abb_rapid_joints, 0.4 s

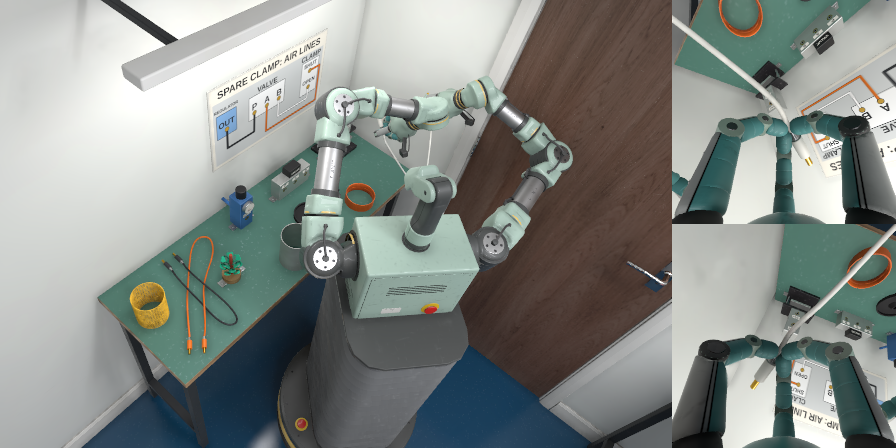R joints 108 50 -81 102 -117 87 91, 594 -211 1181, 57 30 -76, -47 88 0, 2, tips 0 -16 133, 7 2 135, -4 2 134. L joints 128 -3 -100 92 -128 120 167, 501 -41 1180, 57 30 -76, -47 88 0, 2, tips 0 16 133, 5 -1 134, -5 -3 134. Torso joints 356. Base. Camera -627 422 2188, 60 -20 -78, -15 -98 14
T_ROB_R: MoveAbsJ [107.9,50.1,-81.0,101.7,-117.0,87.2,91.3], vmax, fine, tool0;
T_ROB_R: g_MoveTo 2.2;
T_ROB_R: Set_thumb [0.0,-15.5,133.1];
T_ROB_R: Set_index [6.6,1.9,134.6];
T_ROB_R: Set_middle [-4.5,2.2,133.7];
T_ROB_L: MoveAbsJ [128.3,-3.4,-100.3,92.4,-128.1,119.6,166.8], vmax, fine, tool0;
T_ROB_L: g_MoveTo 2.0;
T_ROB_L: Set_thumb [0.0,15.8,132.9];
T_ROB_L: Set_index [5.3,-0.7,134.5];
T_ROB_L: Set_middle [-5.0,-2.9,134.0];
Set_torso [355.9];
Set_base [0.0,0.0,0.0];

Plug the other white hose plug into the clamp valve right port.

T_ROB_R: g_MoveTo 0.0;
T_ROB_R: Set_thumb [0.0,-11.4,130.6];
T_ROB_R: Set_index [-2.4,-1.3,128.8];
T_ROB_R: Set_middle [3.2,-1.9,128.0];
T_ROB_L: g_MoveTo 0.2;
T_ROB_L: Set_thumb [0.0,10.6,129.8];
T_ROB_L: Set_index [-4.0,2.3,127.8];
T_ROB_L: Set_middle [3.0,2.1,128.2];
